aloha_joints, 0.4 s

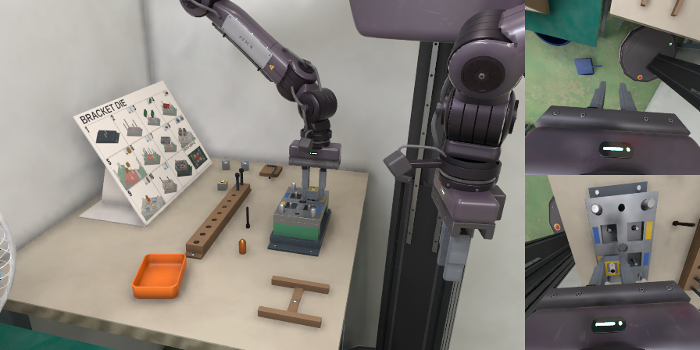R joints 14 72 -114 126 18 -52 61, 45 -231 86, 2 1 -100, 38 -93 0, 24. L joints 87 37 -124 124 -60 -22 112, 299 139 185, 1 0 -100, -86 -50 0, 24. Torso joints 909. Camera 841 251 531, -72 -57 -39, -62 79 -1
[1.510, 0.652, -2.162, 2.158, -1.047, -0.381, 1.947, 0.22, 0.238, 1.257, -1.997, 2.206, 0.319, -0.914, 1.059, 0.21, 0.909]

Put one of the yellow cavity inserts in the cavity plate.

[1.514, 0.653, -2.160, 2.164, -1.052, -0.379, 1.953, 0.22, 0.233, 1.263, -1.983, 2.213, 0.297, -0.921, 1.069, 0.00, 0.907]
